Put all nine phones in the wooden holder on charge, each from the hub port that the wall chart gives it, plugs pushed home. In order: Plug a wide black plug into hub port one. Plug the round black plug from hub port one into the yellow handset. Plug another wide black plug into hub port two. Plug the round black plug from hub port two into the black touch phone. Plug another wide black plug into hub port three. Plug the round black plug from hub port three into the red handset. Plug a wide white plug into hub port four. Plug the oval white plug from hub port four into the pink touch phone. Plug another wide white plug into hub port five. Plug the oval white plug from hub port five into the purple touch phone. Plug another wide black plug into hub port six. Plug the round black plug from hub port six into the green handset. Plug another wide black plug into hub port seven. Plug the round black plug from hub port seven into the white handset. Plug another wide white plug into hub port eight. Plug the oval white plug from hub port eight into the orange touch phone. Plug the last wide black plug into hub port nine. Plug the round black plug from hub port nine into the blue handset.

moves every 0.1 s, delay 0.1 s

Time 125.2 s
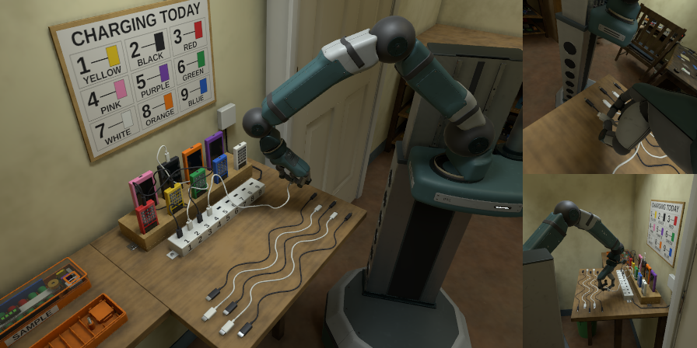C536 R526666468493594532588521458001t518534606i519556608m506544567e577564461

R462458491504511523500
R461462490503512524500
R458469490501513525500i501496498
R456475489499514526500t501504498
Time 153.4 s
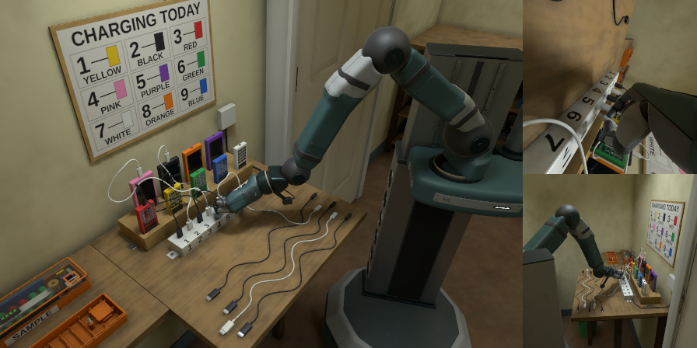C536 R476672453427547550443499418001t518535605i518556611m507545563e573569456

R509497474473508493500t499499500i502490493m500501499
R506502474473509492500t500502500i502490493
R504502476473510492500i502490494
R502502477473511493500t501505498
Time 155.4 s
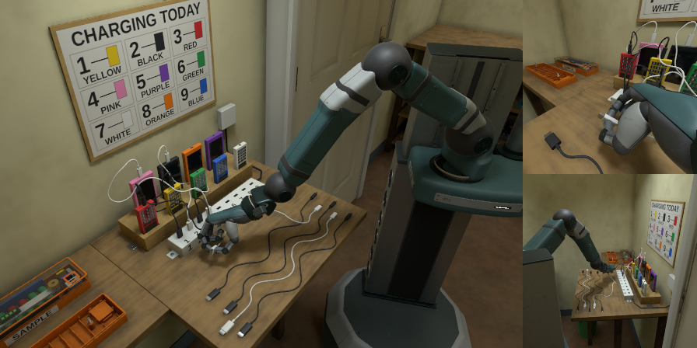C536 R474681411470577443410496543000t518535606i519552610m507545563e570574445

R498520499t500503499i501492495
R500515500499501500500t500502499
R501508501m500500501
R500503501
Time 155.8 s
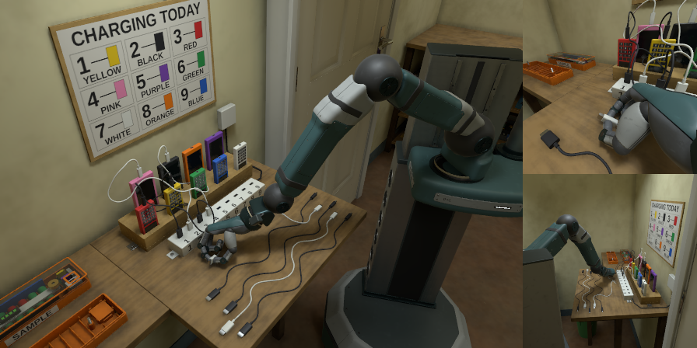C536 R473688411469574440411500546000t518534606i519552610m507545563e567580444

Rt500503498
Rt500504498i502491494
Ri502490494m500500499
Rt500506497i502490493
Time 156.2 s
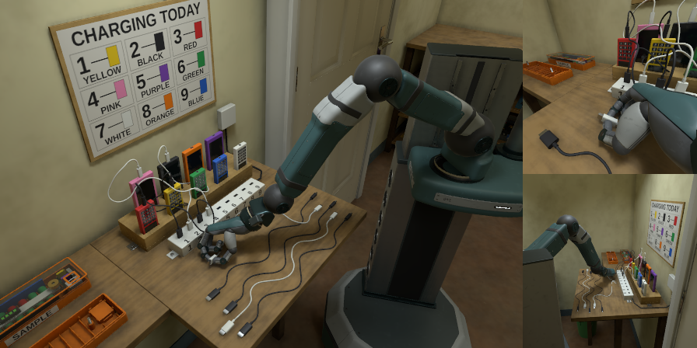C536 R473688411469574440411500546000t518534606i519552609m507545564e566580444

Ri502489493
Rt500507496i502489492
Rt500507497
Rt500505497i501492494m500500501
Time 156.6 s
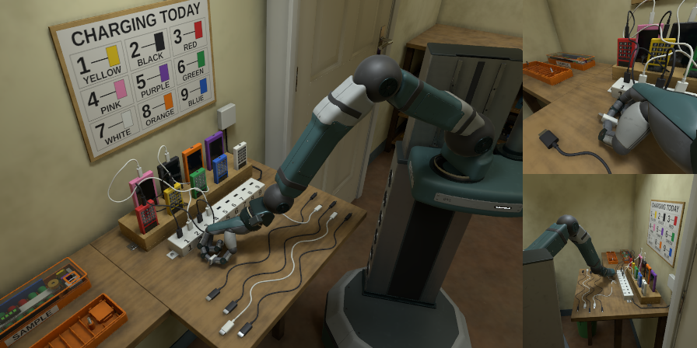C536 R473688411469574440411500546000t518534606i519552609m507545563e566580444

Rt499499499i500503497m500500502
Rt499493501i498514499m500499507
R501501500t499491501i498516499m499499510
Rt499490502i498515500
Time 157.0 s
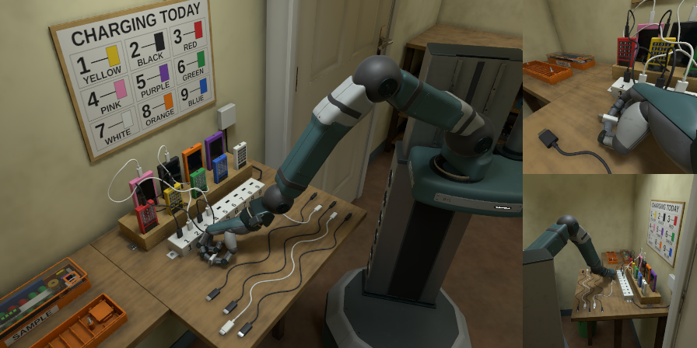C536 R473688411469574441411500546006t517531606i518560608m507544567e566580444

Rt499495500i499507500m500500505
Rt500498500i500502500m500500502
hold
hold
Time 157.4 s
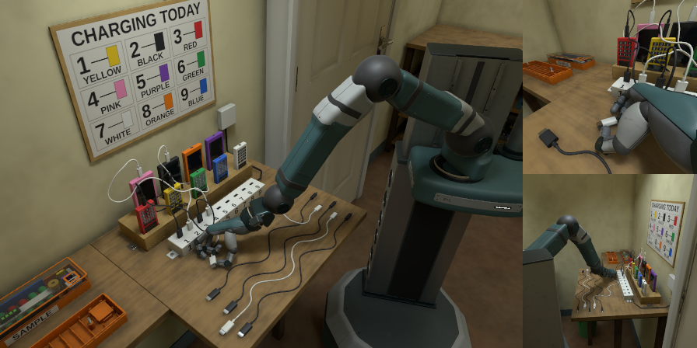C536 R473688411469574441411500546018t517524607i517570608m506543574e566580444

Rt501505500i501495500
hold
Ri500495500
Ri500495500
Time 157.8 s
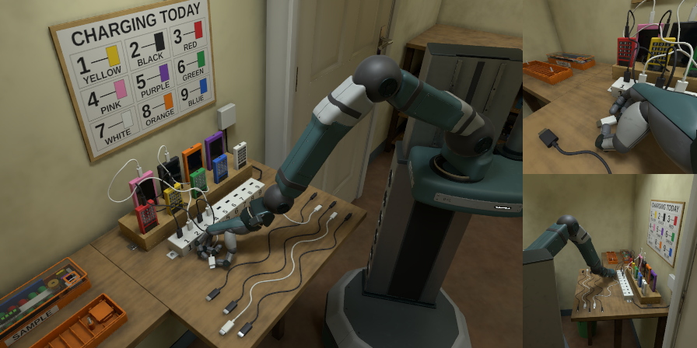C536 R473688411469574441411500546013t518527607i518566608m506543574e566580444

Ri500495500
Rt500502500i501495500
Rt500503500i501495500
Rt499500499i500499499
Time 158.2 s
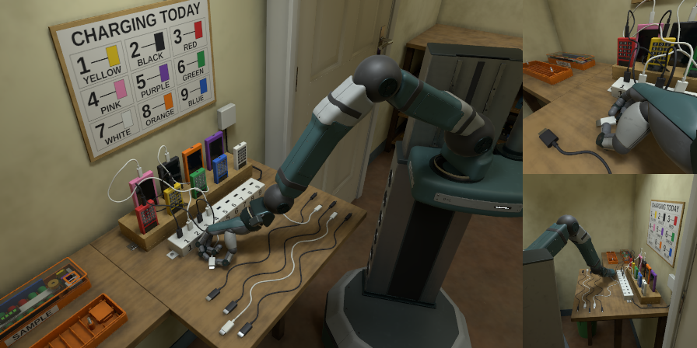C536 R473688411469574441411500546008t518529607i518561608m506543574e566580444

Rt500503498i500497498m500500499
Rt500506497i501494497m500500497
hold
Ri501496499m500500497
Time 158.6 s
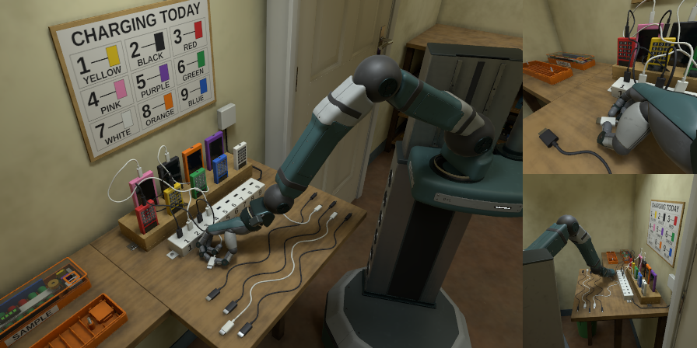C536 R473688411469574441411500546005t518531606i518559607m506543572e566580444

Rt500503499m500500497
Rm500500497
Ri500495498m500500497
R498499498t500503498m500500497
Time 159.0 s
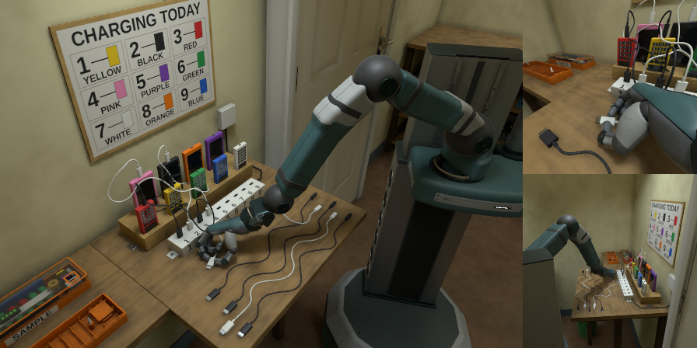C536 R474688411469574441411500546004t518532607i519559608m506543569e567580444

R491496489501498499500
R483493480502496499500m500501498
R476494473503495499500
R474497471503495499500
